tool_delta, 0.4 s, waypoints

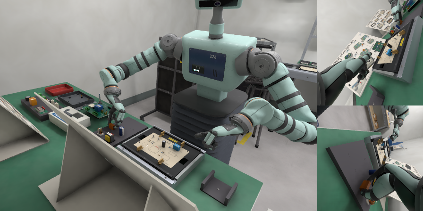R -157 417 667, -30 88 -36, 77 0 -64, 13, tips 13 22 104, 13 57 105, 5 37 61. L 185 382 476, -31 91 -28, 86 39 31, 0, tips 54 -81 67, 19 -43 63, 4 -43 66. Camera 448, 3 43 90, 100 -7 0

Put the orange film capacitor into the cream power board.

R487513474500500500487t500505499i501495499m500500496 L500500500t500500500i500500500m500500500
